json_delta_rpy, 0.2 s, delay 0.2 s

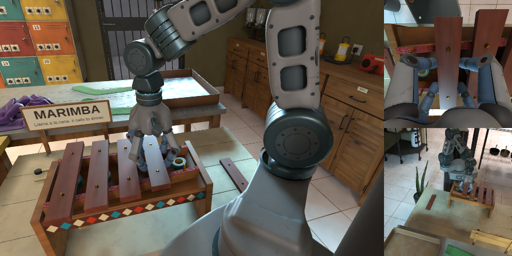R 392 3 939, 0 0 -100, 92 38 0, 64, tips 0 -41 157, 42 0 157, 0 42 157, -41 0 157. Base. Camera -37 239 1302, 66 -57 -49, -64 -77 2

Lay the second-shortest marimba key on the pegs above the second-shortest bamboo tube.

{"arm": {"position": {"x": 0.0, "y": -0.1, "z": -0.8}, "grip": 0.43, "thumb": {"thumb_x": 0.0, "thumb_y": -13.3, "thumb_z": 2.9}, "index": {"index_x": 18.4, "index_y": 2.0, "index_z": 4.1}, "middle": {"middle_x": 0.0, "middle_y": 18.3, "middle_z": 4.9}, "ring": {"ring_x": -18.4, "ring_y": 2.0, "ring_z": 4.1}}}
